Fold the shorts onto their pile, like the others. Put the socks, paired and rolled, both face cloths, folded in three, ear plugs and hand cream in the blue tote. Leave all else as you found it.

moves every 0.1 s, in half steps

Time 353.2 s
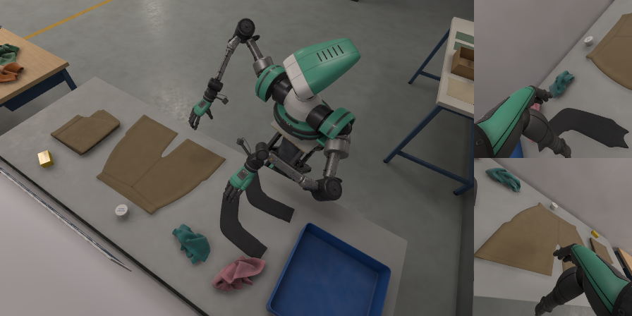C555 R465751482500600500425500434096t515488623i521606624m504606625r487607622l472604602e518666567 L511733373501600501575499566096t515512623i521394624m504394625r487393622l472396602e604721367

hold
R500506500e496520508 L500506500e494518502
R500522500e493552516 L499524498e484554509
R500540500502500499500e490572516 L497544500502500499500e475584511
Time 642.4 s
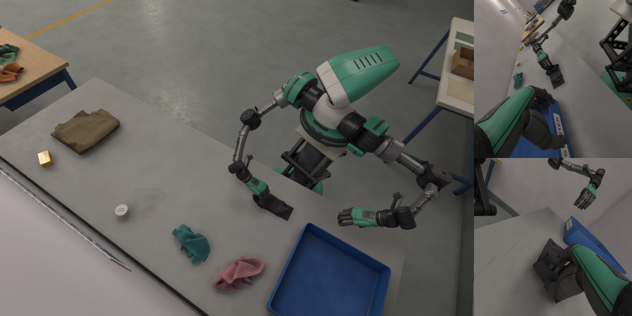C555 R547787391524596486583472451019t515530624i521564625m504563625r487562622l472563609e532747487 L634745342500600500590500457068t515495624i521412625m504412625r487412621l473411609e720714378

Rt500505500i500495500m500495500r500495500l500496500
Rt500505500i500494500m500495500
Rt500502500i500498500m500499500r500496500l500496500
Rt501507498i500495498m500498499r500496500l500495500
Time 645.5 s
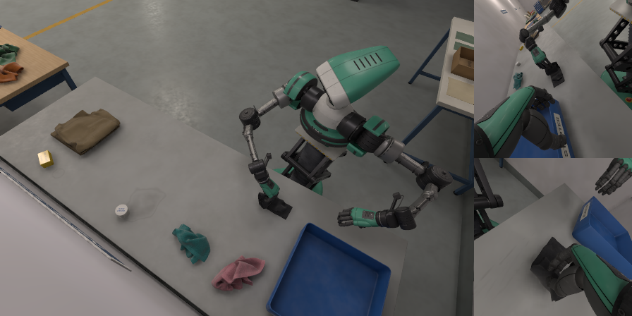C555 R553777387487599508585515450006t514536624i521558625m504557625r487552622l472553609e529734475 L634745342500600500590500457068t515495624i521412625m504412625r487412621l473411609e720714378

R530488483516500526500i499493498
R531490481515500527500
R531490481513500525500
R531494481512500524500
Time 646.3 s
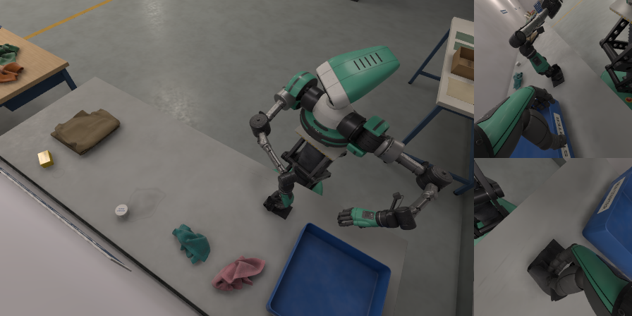C555 R564775380455585527573552457005t514537625i520557625m504557625r487552622l472553609e541724454 L634745342500600500590500457068t515495624i521412625m504412625r487412621l473411609e720714378

R524518485507500515500t502512496e531472466
R522520486507500515500e535482468
R521522488509500514500e540494469
R519518489509500514500r500499500
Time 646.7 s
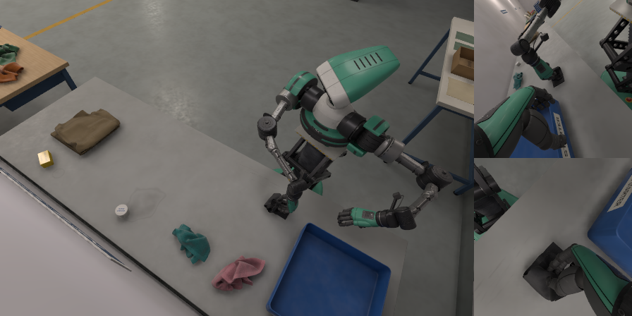C555 R569779378446578532567563461005t514537624i521557626m504557625r487551621l472553609e549720447 L634745342500600500590500457068t515495624i521412625m504412625r487412621l473411609e720714378

R515514490507500512500
R512508493500500503500t502509497i500495498m500497499r500501500l500502500
R507504496494500492500t501503499i500499499m500500499r500506500l500505500
R506500498493500488500t501497500i500504500m500504500r500510500l498510500
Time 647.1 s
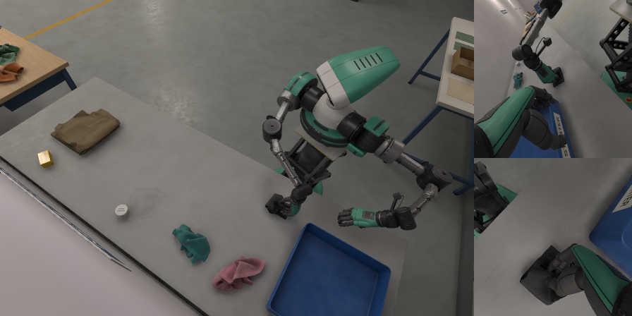C555 R571781376444576533565565461006t514536624i521557625m504557625r487553622l473555609e553720444 L634745342500600500590500457068t515495624i521412625m504412625r487412621l473411609e720714378

R504500499493500488500t501498500i500502500m500502500r500507500l499507500
R504500499493500488500t501493500i500507500m500507500r500508500l499509500
R506500498493500488500t501497500i500502500m500502500r500502500l501503500
R503502497491500486500t500492500i500506500m500506500r500507500l501507500
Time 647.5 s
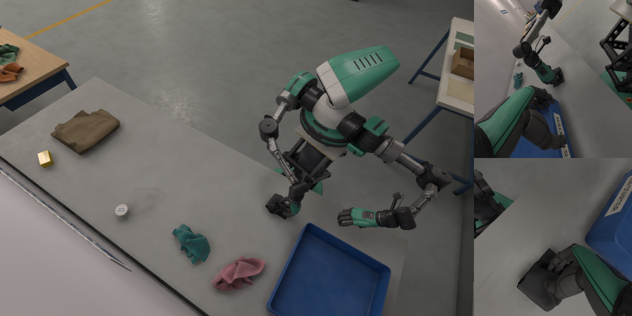C555 R572781375451582529571557458018t515530625i521563626m504563625r487563622l472565610e550722447 L634745342500600500590500457068t515495624i521412625m504412625r487412621l473411609e720714378

R503502497491500484500t500498500i500501500m500502500r500502500l501502500e480502514
R502502499490500482500t500494500i500506500m500507500r500507500l500507500
R504500499488500479500t500499500i500502500m500502500r501502500l500502500e471504524
R503502500485500473500t500495500i500506500m500506500r501506500l500506500
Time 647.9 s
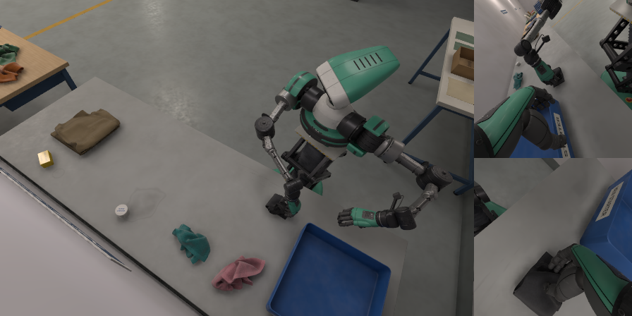C555 R574782374463590522578543454028t515525625i521568626m504568625r487569622l472571610e545723451 L634745342500600500590500457068t515495624i521412625m504412625r487412621l473411609e720714378

R502502499483500470500t500499500i500502500m500501500r500502500l500502500
R502502499481500469500t500494500i500506500m500506500r500506500l500506500
R500502500483500470500t500498500i500501500m500501500r500501500l500501500
R498502501485500473500t500493500i500506500m500506500r500506500l500506500
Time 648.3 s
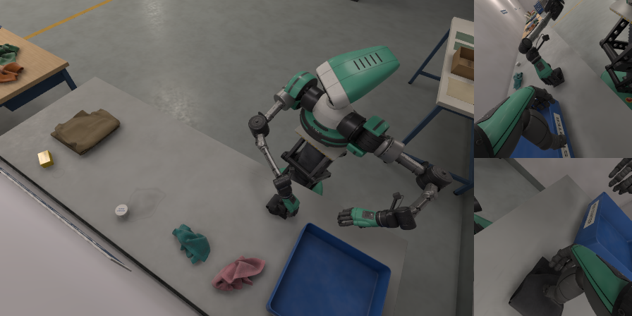C555 R575783374484598510585519450037t515521625i521573626m504573625r488573622l472575610e539730458 L634745342500600500590500457068t515495624i521412625m504412625r487412621l473411609e720714378

R497498500485500476500t501497500i500501500m500501500r500501500l500501500
R496488501488500479500t501494500i500504500m500504500r500504500l500504500
R495476504491500484500i500502500m500502500r500501500l500501499
R494462505491500486500t500496500m500503500r500502500l500502500e484496519
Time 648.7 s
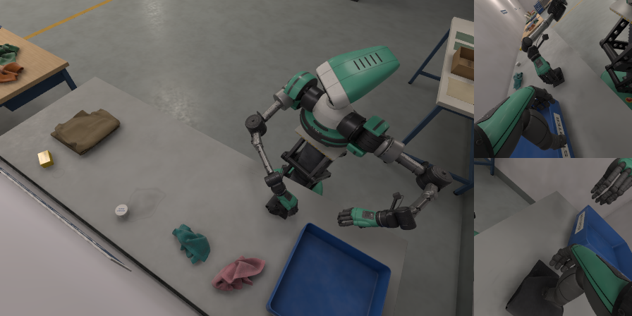C555 R575780374499600501586501449046t515516625i521576626m504576625r488577622l472579609e536734464 L634745342500600500590500457068t515495624i521412625m504412625r487412621l473411609e720714378

R492454506493500488500t500499500i500502500r500502500l500502500
R492454506494500490500t500501500i500501500
R494464505496500493500
R497478503
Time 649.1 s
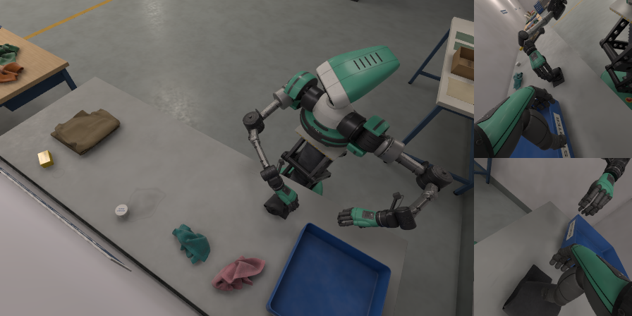C555 R574771374506600496586492449048t515515624i521578626m504578625r488578622l472581609e533732467 L634745342500600500590500457068t515495624i521412625m504412625r487412621l473411609e720714378

hold
hold
hold
R500500500
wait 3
R497500503t500498500i500503500m500503500r500503500l500503500
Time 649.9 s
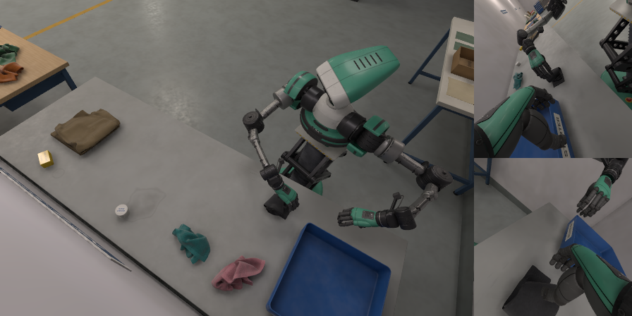C555 R573770374507600496586492449047t515515625i521578626m504578625r488578622l472581609e533732467 L634745342500600500590500457068t515495624i521412625m504412625r487412621l473411609e720714378

R494500505499500498500m500502500r500502500l500502500
R491500508t500495500i500505500m500505500r500505500l500505500
R491500508500500497500t500498500i500502500m500502500r500502500l500501500
R489500509500500497500t500494500i500505500m500506500r500506500l500505500
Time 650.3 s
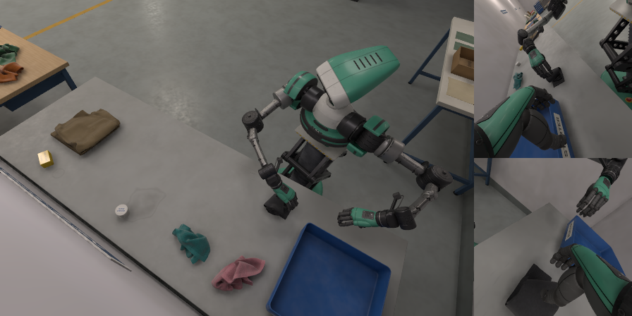C555 R572770376508600495586491449055t515512625i521582626m504582625r488583622l472585610e533733469 L634745342500600500590500457068t515495624i521412625m504412625r487412621l473411609e720714378

R488500507499500498500t500498500i500502500m500502500r500502500l500502500
R486500509497500497500t500493500i500506500m500506500r500506500l501503500
R488502510t500497500i500502500m500502500r500502500l500502500
R488502510499500498500t500493500i500507500m500506500r500506500l500506498
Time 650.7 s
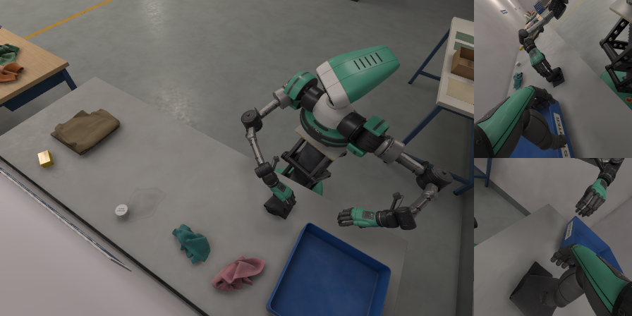C555 R569771378510599494585489449066t515506625i521587626m504587625r487588622l473589609e531734472 L634745342500600500590500457068t515495624i521412625m504412625r487412621l473411609e720714378

R486502509497500497500t500497500i500503500m500503500r500503500l500503499
R488502507t500494500i500507500m500507500r500507500l500506498
R489502509499500496500t500497500i500503500m500504500r500503500
R489502509t500494500i500506500m501506500r500506500l499506498
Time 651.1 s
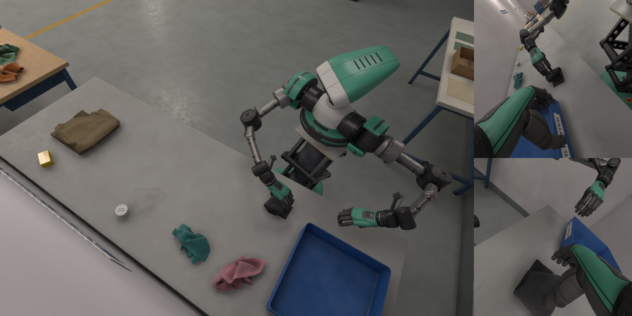C555 R567771379512599493585486449078t515500625i521594626m503594626r487594622l473594607e530735474 L634745342500600500590500457068t515495624i521412625m504412625r487412621l473411609e720714378

R488504507499500498500i500503500r500503500
R490504506497500497500t500494500i500506500m500506500r500506500l500505498
R492504506i500503500m500504500
R494504505499500496500t500495499i499505499m500505500r500506500l500504498
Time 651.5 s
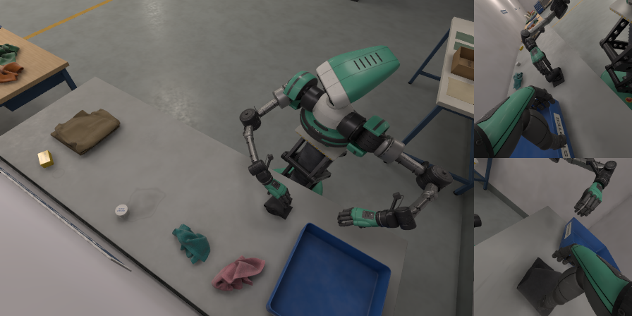C555 R565772381514599492585484449091t515493625i522600626m504600626r487600622l472600605e530736477 L634745342500600500590500457068t515495624i521412625m504412625r487412621l473411609e720714378

R494504502m500504500
R496510501499500498500i500503499
R497518503499500498500
R497528503497500497500r500501500
